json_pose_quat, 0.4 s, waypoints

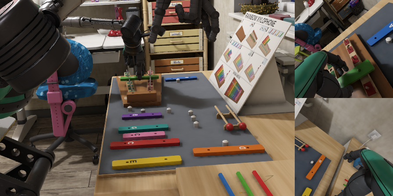R 531 -170 291, 0 0 -100, 100 0 0, 96, tips 15 -12 123, 24 105 124, 6 106 125, -10 40 67, -21 39 60. L 450 476 59, 1 -1 -100, -2 -100 0, 34, tips 15 -23 124, 24 -71 125, 7 -72 125, -10 -41 61, -22 -40 55. Camera 434 -939 403, 3 96 -29, 100 -4 -5
{"right": {"position": [0.531, -0.170, 0.291], "rotation": [0.000, -0.707, -0.707, 0.000], "gripper": 0.096, "thumb": [0.015, -0.012, 0.123], "index": [0.024, 0.105, 0.124], "middle": [0.006, 0.106, 0.125], "ring": [-0.010, 0.040, 0.067], "little": [-0.021, 0.039, 0.060]}, "left": {"position": [0.450, 0.476, 0.059], "rotation": [0.002, 1.000, -0.012, 0.007], "gripper": 0.034, "thumb": [0.015, -0.023, 0.124], "index": [0.024, -0.071, 0.125], "middle": [0.007, -0.072, 0.125], "ring": [-0.010, -0.041, 0.061], "little": [-0.022, -0.040, 0.055]}}

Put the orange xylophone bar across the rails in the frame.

{"right": {"middle": [0.005, 0.106, 0.125]}, "left": {"position": [0.450, 0.476, 0.072], "gripper": 0.036, "thumb": [0.015, -0.021, 0.124], "index": [0.024, -0.072, 0.125], "ring": [-0.010, -0.041, 0.065], "little": [-0.022, -0.040, 0.059]}}
